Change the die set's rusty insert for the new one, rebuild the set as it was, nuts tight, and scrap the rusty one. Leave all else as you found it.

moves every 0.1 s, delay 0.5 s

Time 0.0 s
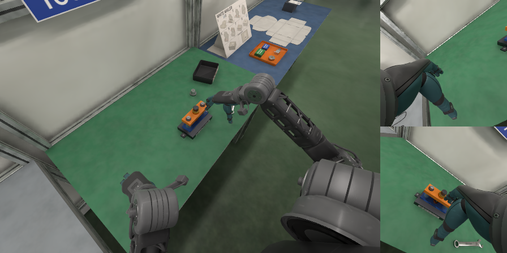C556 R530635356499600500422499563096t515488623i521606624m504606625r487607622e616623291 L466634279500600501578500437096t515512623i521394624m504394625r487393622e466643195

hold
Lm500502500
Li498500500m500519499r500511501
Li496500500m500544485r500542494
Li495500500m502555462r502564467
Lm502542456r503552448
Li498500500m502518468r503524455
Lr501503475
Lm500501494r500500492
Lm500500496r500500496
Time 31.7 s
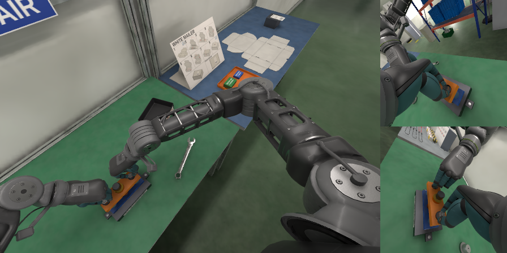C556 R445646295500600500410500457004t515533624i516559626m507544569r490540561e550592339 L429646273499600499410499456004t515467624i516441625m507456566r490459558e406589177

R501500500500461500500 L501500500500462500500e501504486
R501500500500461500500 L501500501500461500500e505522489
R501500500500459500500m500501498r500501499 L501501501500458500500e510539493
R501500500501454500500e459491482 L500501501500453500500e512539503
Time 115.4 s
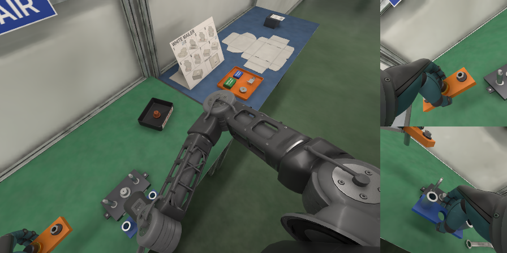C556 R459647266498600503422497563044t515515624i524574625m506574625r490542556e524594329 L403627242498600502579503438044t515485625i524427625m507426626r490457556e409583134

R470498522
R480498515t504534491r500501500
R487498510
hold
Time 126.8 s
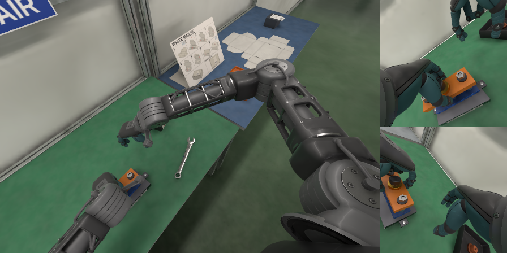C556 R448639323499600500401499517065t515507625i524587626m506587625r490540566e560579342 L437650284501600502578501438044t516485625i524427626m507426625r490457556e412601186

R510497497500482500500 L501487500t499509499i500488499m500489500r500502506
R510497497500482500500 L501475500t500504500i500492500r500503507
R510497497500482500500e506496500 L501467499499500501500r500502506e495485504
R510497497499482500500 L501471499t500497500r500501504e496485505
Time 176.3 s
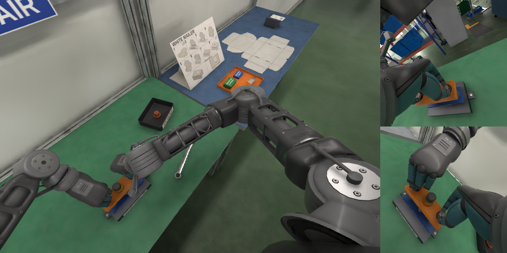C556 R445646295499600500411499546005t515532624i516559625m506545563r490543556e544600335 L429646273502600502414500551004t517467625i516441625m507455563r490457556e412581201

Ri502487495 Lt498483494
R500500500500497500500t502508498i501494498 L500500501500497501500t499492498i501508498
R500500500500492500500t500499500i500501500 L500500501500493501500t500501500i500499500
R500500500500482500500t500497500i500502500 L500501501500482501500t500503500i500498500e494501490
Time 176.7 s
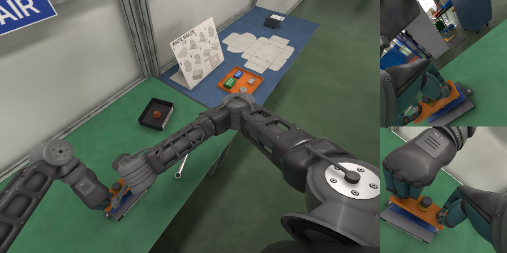C556 R445646295500600501422499563005t516532624i516559625m506545563r490543556e539602332 L429646273502600501426501567004t516467625i516441625m507455563r490457556e415580206

R499501500500470499500t500497500i500503500 L500501501500470501500t500504500i499496500
R500501500500459499500 L500501500500459500500t500504500e485502468
R501501500500453499500e521480512 L501501500500452500500
R501500500500453500500e514475511 L500500500500452500500i500499500
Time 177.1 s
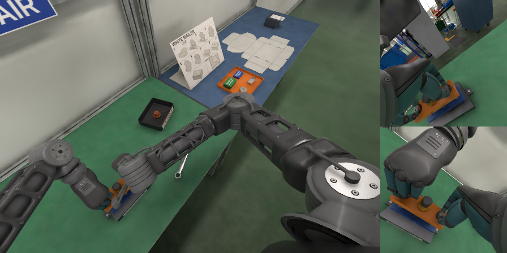C556 R445646295499600501419499559006t516532624i516560625m506545563r490543556e541602333 L429646273501600501423500564005t516468625i516440626m507455563r490457556e414581205

R500499500500456500500 L500499499500455499500
R499500500499459500500 L500499499500458499500m500500501
R500500500499460500500 L500500499500460499500t500499500m500499503r500502505e493496465
R500500500499460500500 L500500500500461500500m500501506r500503506
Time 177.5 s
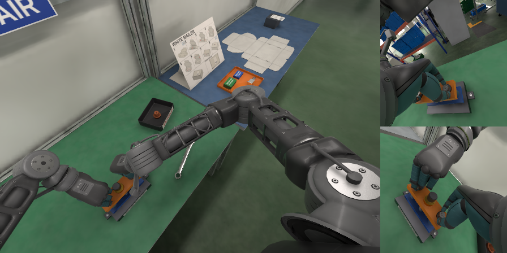C556 R445646295501600501400500509010t516529624i516563625m506545563r490543556e549596337 L429646273500600501401500515012t516472625i515436626m507455563r490457556e409581193

R500500500500461500500 L500500500500461500500t499499500m499502508r500502508e495483472
R500500499500463500500m500500501r500500501 L500500500501463499500m499501505
R500500499500465500500 L500500500501465500500r500500504e498478486
R500500500500466500500 L500500500500467500500m500500502
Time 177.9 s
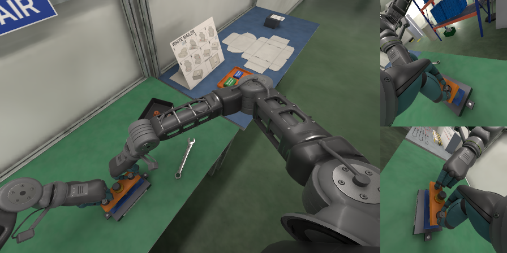C556 R445646295500600501413500450010t516529624i516563625m506545563r490543556e549590339 L429646273500600501411500454012t516472625i516435626m507455564r490458557e404581177

R500500501500468500500 L500500501500468499500m500501503
R500500500500469499500i499500500m500498503r500498503 L500501500500469499500e499499493
R500500500500470499500r500498504 L500500500500469500500m500500502
R500500500500466500500i500501500m500498503 L500501500500466500500
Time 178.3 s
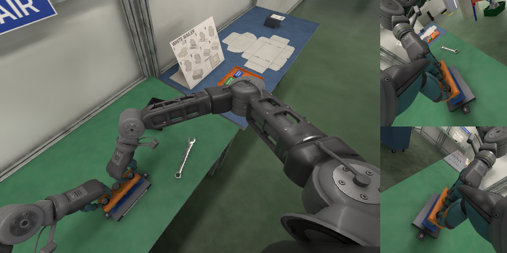C556 R445646295499600501451501413011t516529624i516563625m507545564r490543556e541591337 L429646273499600501447500415011t515472625i516435626m506456571r490460565e403573168

R500500500501460500500m500499503r500499503e465492484 L499499501500459500500e505550495
R500500500501454500500m500500502r500500503e460487480 L499499501500452500500
R501500500500450500500m500500502r500500504 L497500499500445500500
R500500500500451500500t499500500m500500502r500500503e465489477 L498499500501448501500
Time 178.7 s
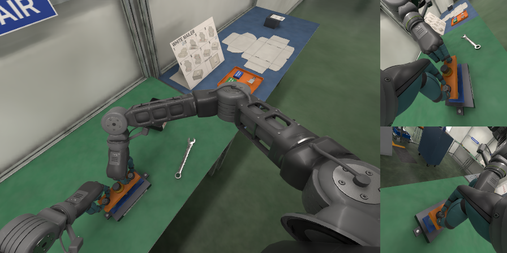C556 R445646295500600500494500400010t516529624i515563625m507544566r490541559e530592332 L429646273500600500490500401011t515472625i516435626m506457573r490460566e403570166

R499500500501460500500m500500502r500499502e473486482 L499500500501459501500
R500500500501472499500m500500502r500499501e483484488 L500500500500472501500
R501501500500486499500i499500500m500500502r500500501 L500500500499486500500
Rm500500502 L500500500499495500500
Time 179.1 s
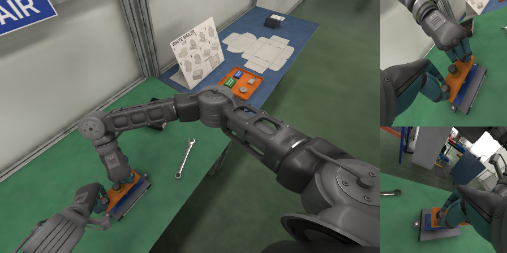C556 R445646295499600500556501417010t516529624i516564625m507543568r490541563e515589325 L429646273501600499552499415011t515472625i516435626m506457574r490460566e404585168

Rm500500502
Rm500500502
Rt500505500i500496500m499501502 L500501500500501500500t500493500i500507500
R500500500500501500500 L500500500500502500500
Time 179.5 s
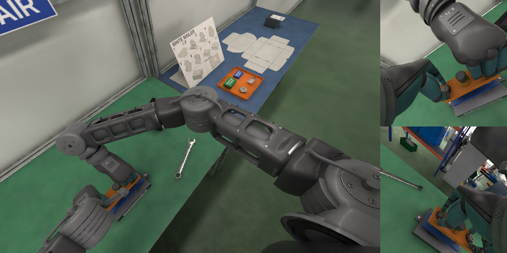C556 R445646295500600500585500448010t515528624i516564625m507542571r490540565e507584319 L428646273500600500583500445011t515472625i516435626m506457574r490460566e406589178

R500500500500503500500t500505500i500495500 L500500500500503500500t500496500i500507500
R500500500500506500500t501504499i501496499 L500501500500506500500t501494498i501506498
R500500500500512500500t501508497i501493497m500500498r500500498 L500501500500512500500t501487496i502511496m500500498r500499498
R500501500501523500500t501509497i501492497m500500497r500500497 L500501500500523500500t502481493i503516493m500500497r500500497
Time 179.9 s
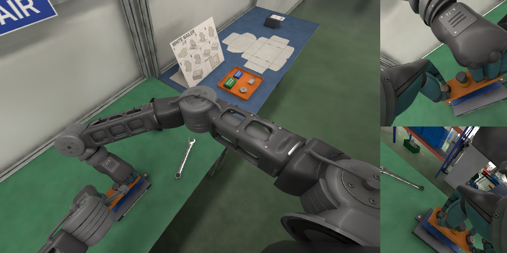C556 R445646295500600501585500448009t515529624i515564625m507542573r490540566e507584319 L428646273500600500584500445009t515471625i516436626m506457574r490460566e406589178

R501501501501535501500t501512497i501490497e521504518 L500501500500534500500t501480493i503517493
R500500500500545501500t502513497i501489497m500500497r500500497 L500501500500543500500m500500497r500500497
R500500500500550501500t503514496i502489497m500500497r500500497e538504526 L501501500500547500500m500500497r500500497
R500501500499548500500t504515495i502488496m500500497 L501501500500545499500m500500497e497482484
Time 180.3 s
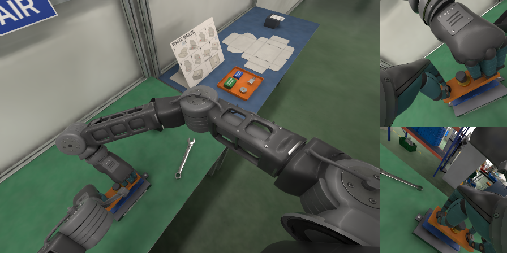C556 R445646295500600501580500440005t515532624i516561625m506543573r490540565e508585320 L428646273500600500578500437005t515469625i516441626m506456574r490460565e406589176

R500501500499544501500t504516495i502487496m500500497r500500497 L501501500500541499500m500500497r500500497
R500501500500541501500t504517494i502486495m500500497 L501501500500538499500e498484499
R501501500500539501500 L501501500500536500500m500500497r500499497
R500501500500538500500t504518494i502485495m500500497r500501498e529494512 L500501500500535500500
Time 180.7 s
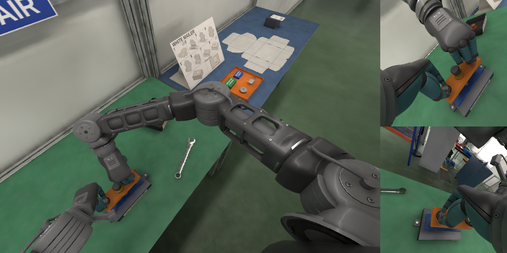C556 R445646295500600502532502405004t513533624i516559625m506544570r490540561e520587329 L429646273499600500531500405004t516468625i516442625m506456570r490460561e404584165

R500501500500538500500 L501501500500536500500t500481494m500500497r500499498
R500501500500539500500 L501501500500537500500e501507516
R501501500500540501500m500501498r500501499 L501501499500537500500
R500501500500539501500 L500501499499536500500t499481494m500499498r500498499
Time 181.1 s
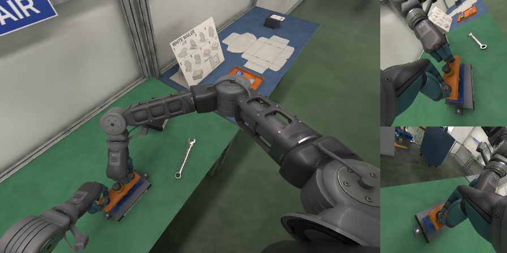C556 R445646295499600501472501404003t514533624i516559625m506544566r490540559e535587336 L429646273500600500476500403004t516468625i516442625m506456567r490459558e403578163

R500501500500537500500e512503502 L501501500499535500500
R500501500500537499500e509520498 L500501500500535500500
R500501500500541500500e507537493 L500501499500538500500
R500500501500546500500e501541489 L500501499500542501500
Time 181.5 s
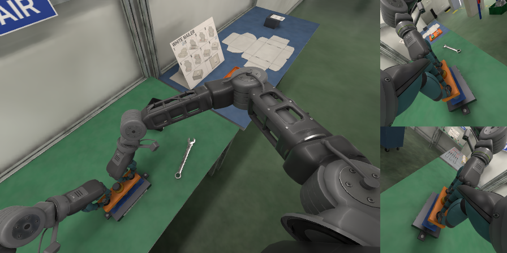C556 R445646295499600501425500434004t514533624i516559625m506544564r490542557e545583340 L429646273500600501431501428004t516468625i516442625m506456564r490459556e404581169

R500500501500550500500 L500501500500545501500
R500500501501553500500t506518494r500501499 L500501500499548501500e515497545
R500500501501547500500 L500501500499543501500
R500500501501536500500 L500501500500534501500
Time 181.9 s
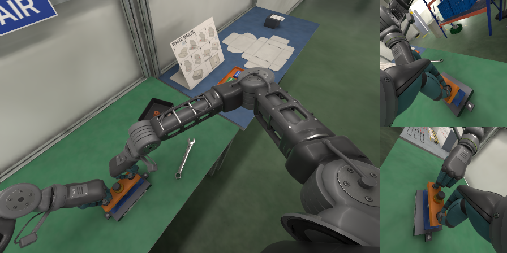C556 R445646295500600501401500483004t513533624i516559625m506545563r490542556e550589339 L429646273501600502404501471005t516468625i516442625m507455563r490457555e406584181

R500500501501522500500 L500500500500521501500t497481493i503517494
hold
hold
R500500500500501499500 L500501500500501501500
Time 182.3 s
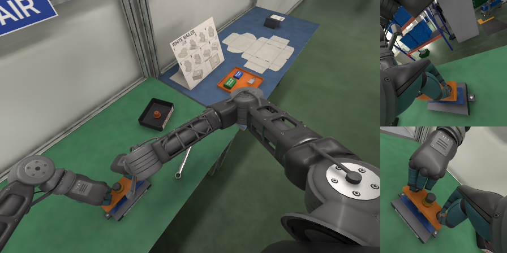C556 R445646295499600501414499550004t513533624i516559625m506545563r490543556e543601334 L429646273501600501406501535004t517468625i516441625m507455563r490457555e411584198

R500500500500499499500t505512497i502491497 L500501500500499501500t497488496i502512496
R500500500500494500500t501503499i500498499 L500501500500495501500t499497499i500503499
R500500500500487500500t500499500i500502500 L500501500500487500500t500502500i500499500e495498491
R500500500500475499500t500497500i499504500 L500501501500474500500t500503500i499496500
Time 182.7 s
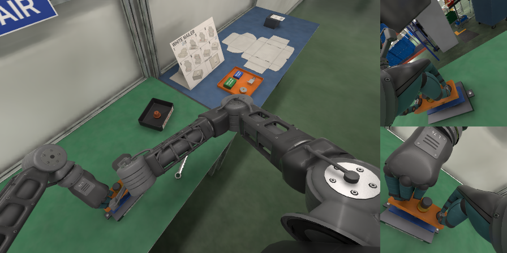C556 R445646295499600502425498566004t513533624i516559625m506545563r490543555e539603332 L429646273501600501414501551004t517467625i516441625m507455562r490457555e413584202

R500500500500463499500t500497500e523485513 L499501501500465500500t500504500i499495500
R501500500500456500500 L500500500500463500500
R501500499499454500500e519476512 L500500500500464500500t501502500i500497500e489500467
R500501499499455499500 L500500500500467500500m500500501
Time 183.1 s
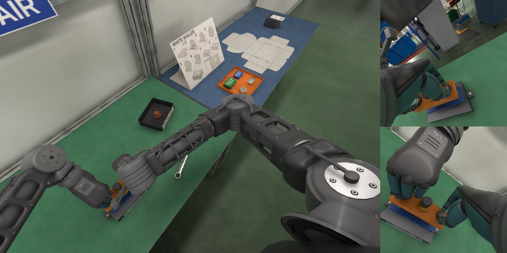C556 R445646295499600502419499559006t513531624i516560625m506545563r490543555e540602332 L429646273501600501410500544006t517469625i516441625m507455562r490457555e412583200

R500500500500457500500m500500501r500500501 L499499500501469500500t499499500m500500502r500502505
R500500500499460500500 L500500500501470499500t498499500m500501507r500501505
R500500500499465500500 L500500500500472499500m500501505r500501505e495495475
R499500500499472500500 L500500500500475500500m500501507r500501505
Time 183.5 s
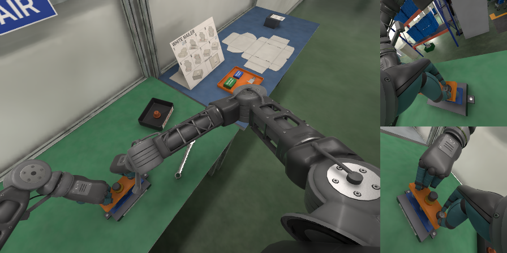C556 R445646295500600502400500504011t513529624i515564625m506545563r490543555e549595338 L429646273500600500400500494012t517473625i515436625m507455562r490457555e407584187

R500500500500483500500 L500499500500485500500t499499500m500500505r500501505
R500500499m500500502r500499502 Lm500500505r500501504
R501500500500499500500t501500500i500501500r500498505 L500500500500499500500
Rm500499507r500499505
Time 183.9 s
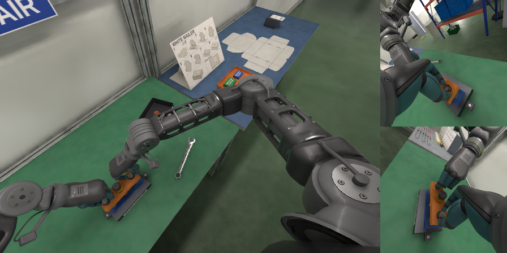C556 R445646295500600501414500450011t513528624i515564625m506545563r490543556e549590339 L429646273500600501412501452012t516472625i515435625m507456568r490458560e405583176

Rm500499504r500499505
Rt501500500m500500503r500499505
Rm500500502
R500501500
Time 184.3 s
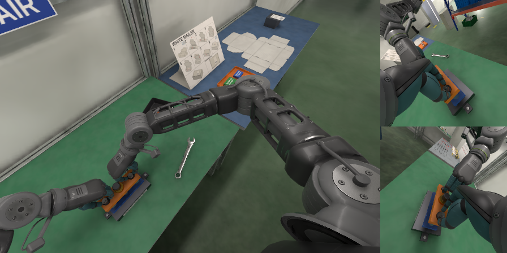C556 R445646295499600501422500437011t513528624i515564625m506544565r490542558e547590338 L429645273500600501420500441011t515471625i515435625m507456573r490459565e404582173

Rm500500502
R501501501m500500502r500500501
Rm500500502
R500500500m500500502
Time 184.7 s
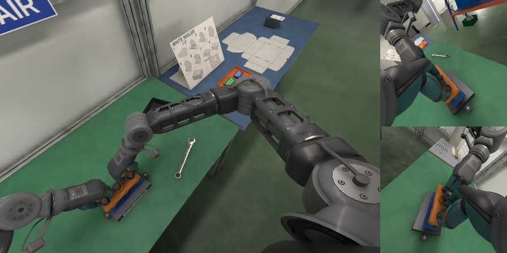C556 R445646295499600501422500437011t514528624i515565625m506544569r490541565e547591338 L429645273500600501420500441011t515471625i515435625m507456574r490459566e404582173

Rm500500502
Rt500505500i500495500m500500502 L500500500500501500500t500494500i500505500
R500500501500502500500
R500500501500504500500t500505500i500495500 L500501500500504500500t500494500i500505500
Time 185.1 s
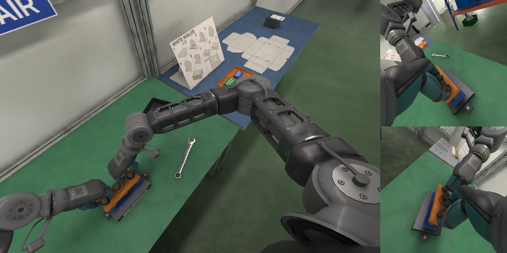C556 R445646295499600501422500438011t515528624i515565625m506543572r490540566e548591339 L429645273500600501420500441011t515471625i515435625m507456574r490459566e404582173

R500500500500507500500t501507498i501493498 L501501500500507500500t500499499i501506500
R500501500500512500500t501510497i501491497m500500498r500500498e504495502 L501501501500512500500t500492498i501506499
R500501500500519500500t501512497i502490497m500500497r500500497 L500501500500518500500t501479493i503517494m500500498r500500498
R500501500500525500500t502512497i502490497 L500501500500523500500t502468487i505526487m500500497r500500497
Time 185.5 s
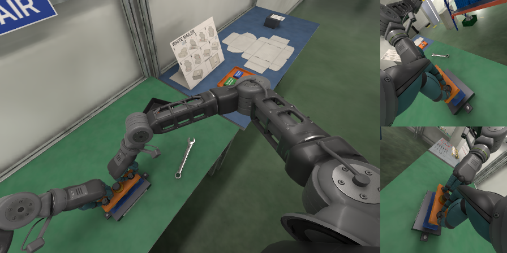C556 R445646295499600501421500438007t515531625i515563626m506543574r490541566e548591339 L429645273500600501419500441007t515469625i515438626m507456574r490459566e404582173

R500501500500527500500t503513496i502489497m500500497r500500497 L501501500500524500500t502465484i506530484m500500497
R500501501500526500500t504515495i501489496 L501501500500524500500t501465484i506531484m500500497r500500497e505501523
R500501501500526500500t505516495i501488496m500500498r500501498 L501501499500524500500m500500497r500500497
R501501501501527500500t506517495i501487496m500501498r500501498 L501501499499525500500m500500497
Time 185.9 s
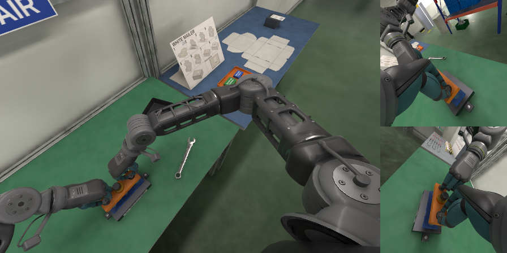C556 R445646295499600501412500453004t514532624i516560625m507543572r490541565e549589339 L429646273500600501410500456004t516468625i516440626m507456573r490459565e405583177

R501501501501527500500t507518494i502487495 L501501499499525500500t500466484m500500497r500500497
R500501501500526500500t507519494i502485495m500500498 L501501499500524500500e507497522
R501501501500524500500t508521493i502484494r500500499 L501501499500523501500m500500497r500499497
R501501500500522500500 L500501499499521501500
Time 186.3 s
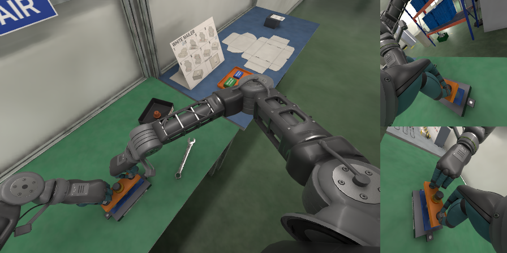C556 R445646295500600500401500489003t512532624i516559625m507543570r490541562e550591339 L429646273500600502401501489003t518466625i516441625m507456570r490459561e407584186

R501501500500521500500t509523492i502482493m500500499 L500501499499520500500t497466484m500500497
R501501500500519500500t510524491i503482492r500500499 L500501498500519500500r500499499
R501501500500518499500t511525491i504481492m500501499 L500501498500518501500
R501501500500516499500t512526490i504480492m500500499e487503496 L500502498499517501500t494467485m500499499r499499499
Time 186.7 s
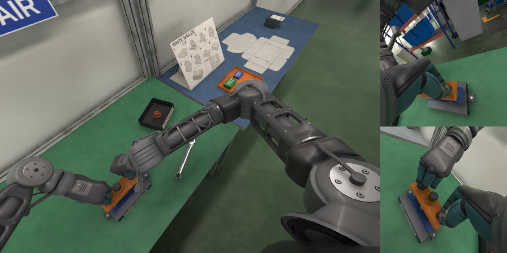C556 R445647295499600501403499525003t511533624i516558625m507544567r490542560e547595337 L429646273501600502403500524003t520466625i516441625m507456566r490459558e410584195

R501501500500514500500t512527489i503479491m500500498r500501499 L499502498499515501500e505496511
R500501499500510500500t512528489i501477490 L499501498500510501500
Rt512529488i500476489r500501499 Lt492467485i506532484
Rt513530487i501475488
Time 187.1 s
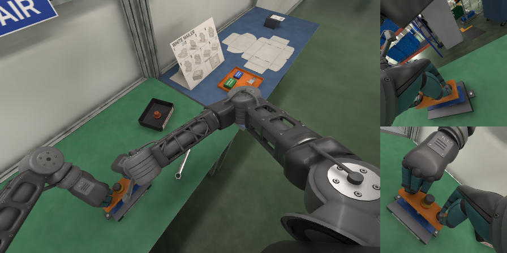C556 R445647295499600501414499551003t511533624i517558625m507544567r490542559e542599334 L429646273501600502413500549003t522466625i516441625m507456564r490458556e413584201

R501501500t515531486m500501499r500500499
Rt515532485 Lt490467485i506532483
Rt509528488i504479490 Lt492471487i506528486
Rt503512497i501491497 Lt495488496i502512496
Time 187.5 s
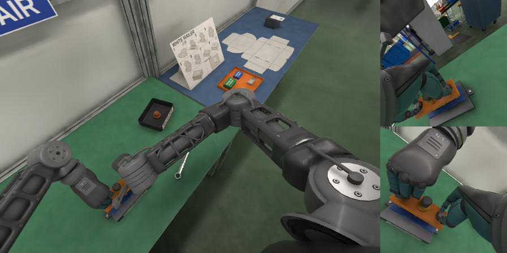C556 R445646295499600501422498563003t509533624i516558625m507544565r490543558e539599333 L429646273501600502421500561003t522466625i516441625m507455563r489457556e414583204

Rt499499500i500501500m500499501r500500501 Lt500501500i500499500
Rt500497500i500503500 Lt500503500i500497500
Rt500495500i500504500 L499502498t500504500i500496500
Rt502489500i500512500m500500502r500499503 Lt496512499i499488499m500502503r500501504
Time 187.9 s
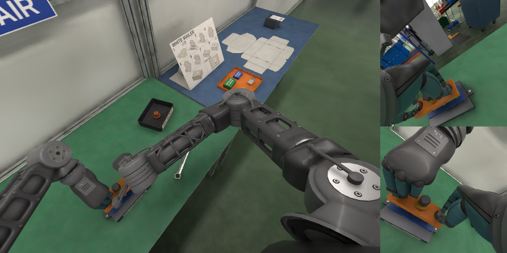C556 R446646296500600502422499563002t514534624i516557625m507545564r490543557e539599333 L429646273501600501421500561003t522466625i516441626m507455563r489457556e414583204

R499500498500500500500t502489500i499513500r500499505 Lt494513499i500488499m500501504r501502506
Rt502493500i499510500m500499507r500499505 Lt494508500i500491500m499501507r501503507
Rt501499500i500502500m499499507r500499505 Lt496501500i500499500m499501507r500501505
Ri500499500m499500506 Lt498498500m499500506r500500504
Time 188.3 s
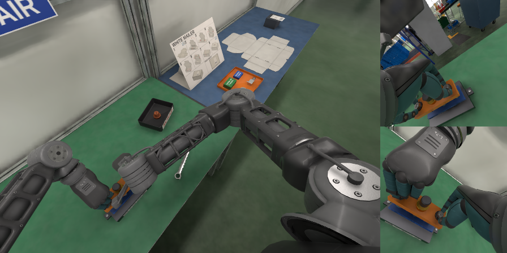C556 R445646295500600501422499563007t513530624i516561625m507544565r490543558e539599333 L429646273501600501421500561008t523469625i515437626m507455563r489457556e414583204

Li500503500m500500504
R500497500m500500502 L500496500t499499500r500500502
R500493500m500500501r500500501 L500492500
R500486500 L500486500
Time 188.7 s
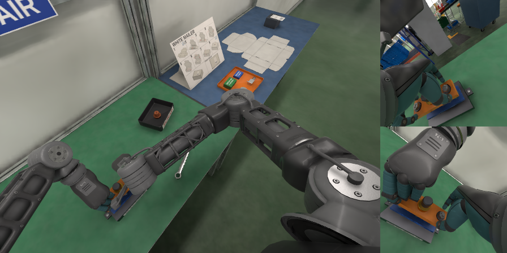C556 R445647295500600501422499563022t515521624i515573625m507543571r490541564e538599333 L429646273500600501421500561023t516480624i515426625m506457570r490460563e414583204

R500480500 L500481500
R500481500 L500481500
R500487500 L500486500
R500493500 L500493500
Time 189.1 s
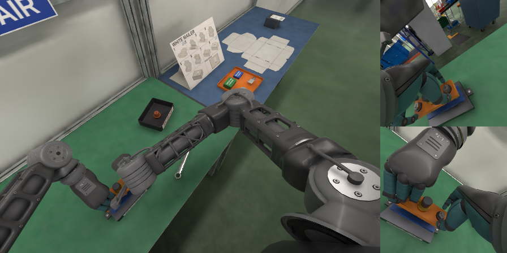C556 R445645295500600501422499563021t515522624i515572625m506543574r490541565e538599333 L429645273500600501421499561020t515478624i515428625m506457574r490460566e414582204

hold
hold
hold
hold
